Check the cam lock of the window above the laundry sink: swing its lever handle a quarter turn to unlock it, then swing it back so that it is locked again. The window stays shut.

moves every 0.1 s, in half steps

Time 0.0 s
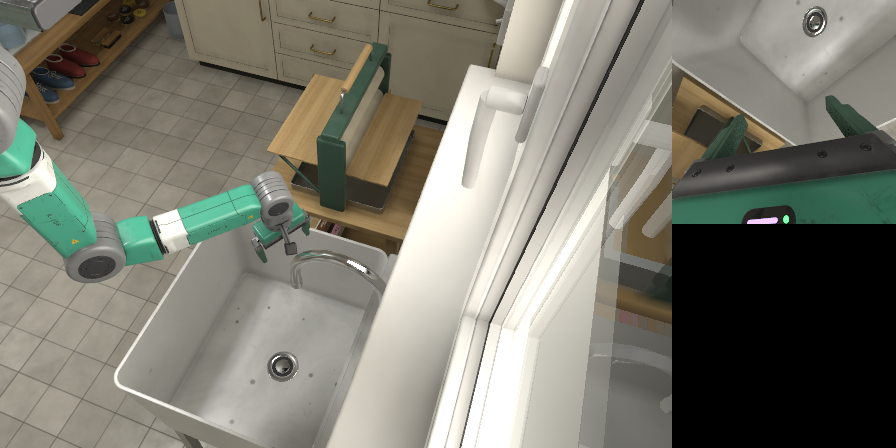C553 R463771434502599515419511442110e385704387

R500500500500500500460
R502492497499500497460
R504478493497498494461
R511458485491498488500
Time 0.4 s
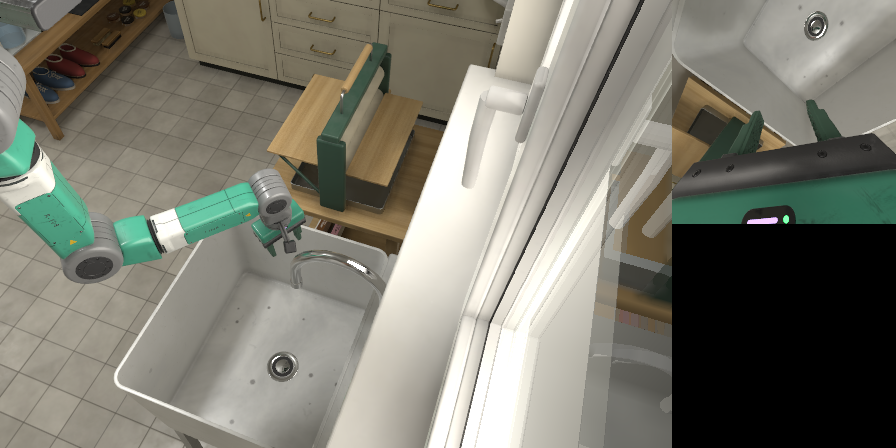C553 R464768433506599513420512441061e384704387

R517436480487496483500
R521418473484496479500
R525406466482494476500
R529398461481494473500
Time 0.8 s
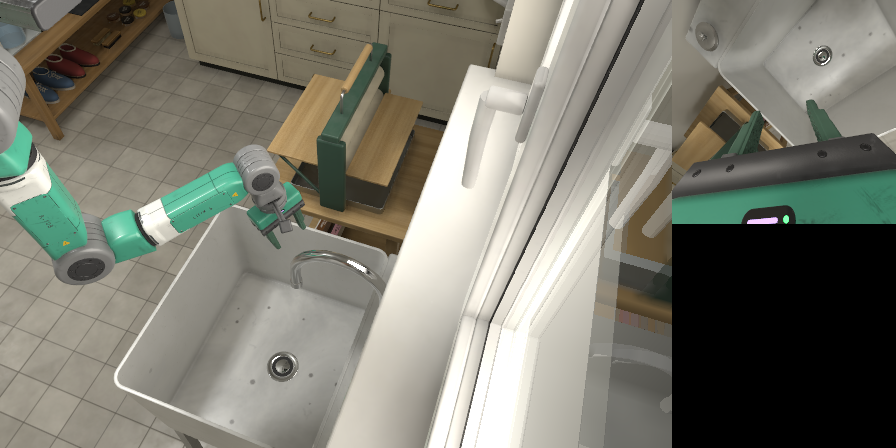C553 R469749427522598502425518436061e380704386

R528396460480496475500
R529394459480496475500
R530394457478496474500
R531396455480496475500
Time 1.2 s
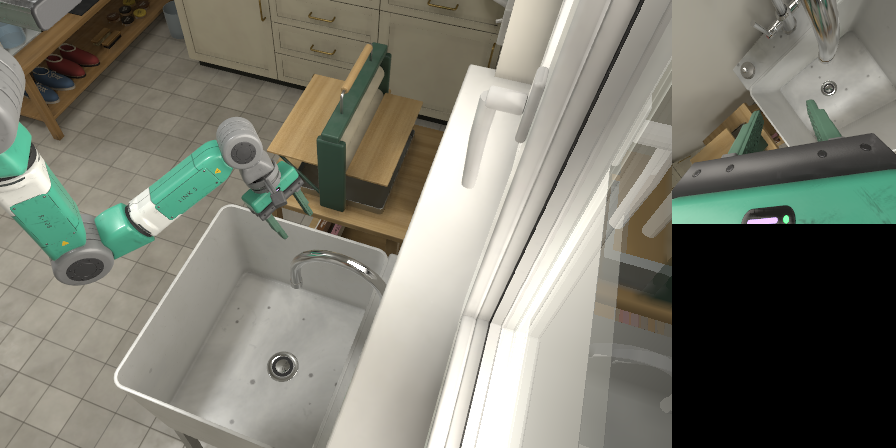C553 R475726418540591489431523431061e379704386

R532398456481496477500
R533396452479496476500
R533398452479496476500
R534398450481496477500
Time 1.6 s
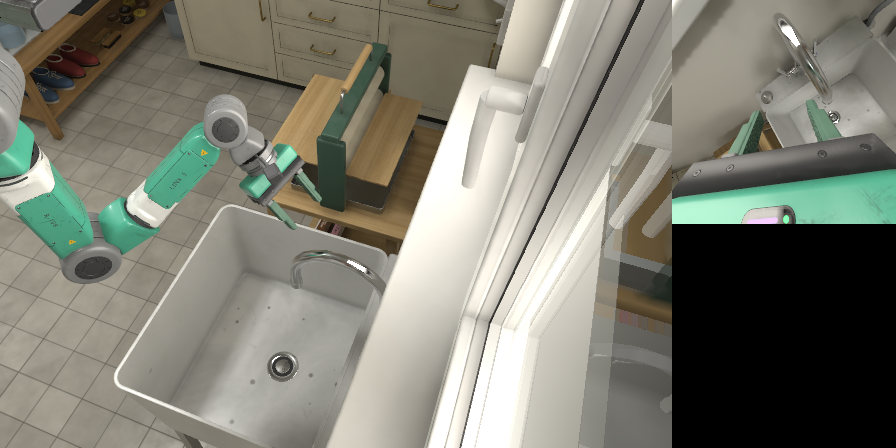C553 R481704408556580479438524426061e383704387

R535398448481496477500
R536398447481496477500
R536398447481496477500
R536400447481496477500
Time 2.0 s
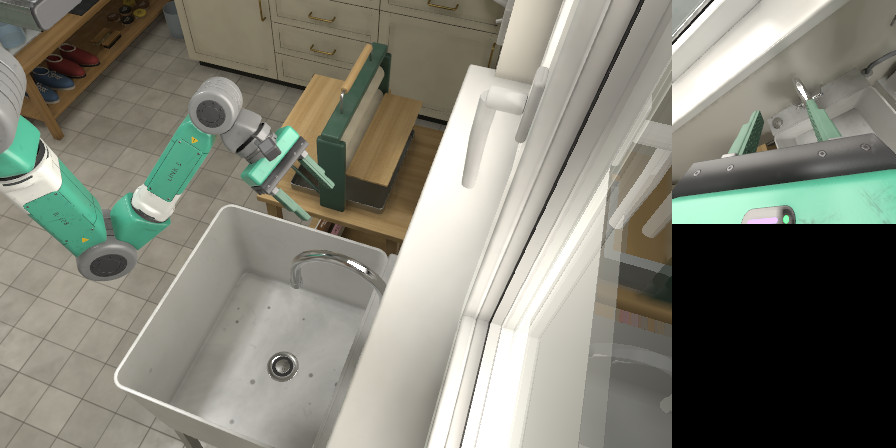C553 R488685398567569472443523421061e390703388

R535400444480496479500
R535402444482498480500
R537402445482496480500
R535404444480496479500
